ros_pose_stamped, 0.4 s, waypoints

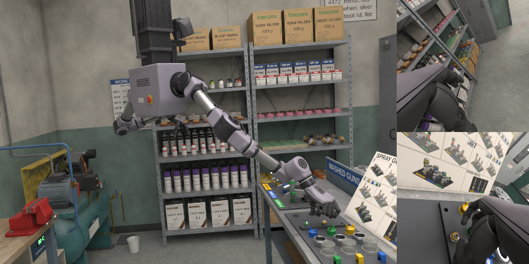R 179 -809 49, -1 3 -100, 13 -99 -3, 17, tips 16 25 108, 23 68 110, 5 44 74, -11 40 66, -27 38 60. L 401 362 282, 0 0 -100, -100 0 0, 96, tips 15 12 123, 26 -105 124, 5 -106 125, -16 -106 122, -40 -102 103. Base. Camera -949 -1427 583, 64 76 -13, 76 -65 -8
right_pose: {position: {x: 0.1792, y: -0.8086, z: 0.0488}, orientation: {x: -0.998, y: -0.066, z: 0.002, w: 0.013}}
right_gripper: {position: 0.0165}
right_thumb: {thumb_x: 0.0155, thumb_y: 0.0245, thumb_z: 0.1081}
right_index: {index_x: 0.0228, index_y: 0.0684, index_z: 0.1098}
right_middle: {middle_x: 0.0050, middle_y: 0.0437, middle_z: 0.0740}
right_ring: {ring_x: -0.0113, ring_y: 0.0401, ring_z: 0.0661}
right_little: {little_x: -0.0271, little_y: 0.0377, little_z: 0.0596}
left_pose: {position: {x: 0.4005, y: 0.3617, z: 0.2825}, orientation: {x: 0.707, y: -0.707, z: 0.000, w: 0.000}}
left_gripper: {position: 0.0960}
left_thumb: {thumb_x: 0.0150, thumb_y: 0.0120, thumb_z: 0.1231}
left_index: {index_x: 0.0259, index_y: -0.1054, index_z: 0.1244}
left_middle: {middle_x: 0.0050, middle_y: -0.1062, middle_z: 0.1253}
left_ring: {ring_x: -0.0161, ring_y: -0.1063, ring_z: 0.1217}
left_little: {little_x: -0.0397, little_y: -0.1020, little_z: 0.1032}
base: {forward: 0.0000, left: 0.0000, turn_left: 0.000}

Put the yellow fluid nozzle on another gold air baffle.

right_pose: {position: {x: 0.1803, y: -0.8077, z: 0.0177}, orientation: {x: -0.998, y: -0.065, z: 0.001, w: 0.013}}
right_gripper: {position: 0.0164}
right_thumb: {thumb_x: 0.0155, thumb_y: 0.0242, thumb_z: 0.1078}
right_index: {index_x: 0.0226, index_y: 0.0686, index_z: 0.1099}
right_middle: {middle_x: 0.0050, middle_y: 0.0445, middle_z: 0.0742}
right_ring: {ring_x: -0.0113, ring_y: 0.0401, ring_z: 0.0666}
right_little: {little_x: -0.0271, little_y: 0.0377, little_z: 0.0600}
left_pose: {position: {x: 0.4007, y: 0.3622, z: 0.2827}, orientation: {x: 0.707, y: -0.707, z: 0.000, w: 0.000}}
base: {forward: 0.0000, left: -0.0001, turn_left: 0.000}
